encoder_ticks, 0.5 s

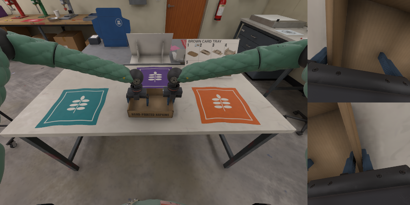R joints 100 38 -118 113 -91 65 75, 692 -110 26, 0 3 -100, -2 -100 -3, 17. L joints 102 34 -122 112 -90 64 74, 695 101 16, 0 1 -100, -2 -100 -1, 109. Torso joints 647. Base. Head 0 45. Camera 146 -1 588, 70 0 -71, 0 -100 0
3184,2475,709,3331,1013,2790,2898,17,3213,2433,659,3318,1024,2771,2887,109,647,0,0,2048,2047,2559

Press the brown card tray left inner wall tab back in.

3184,2473,707,3330,1012,2793,2900,9,3220,2453,660,3326,1022,2772,2876,73,647,0,0,2048,2047,2558
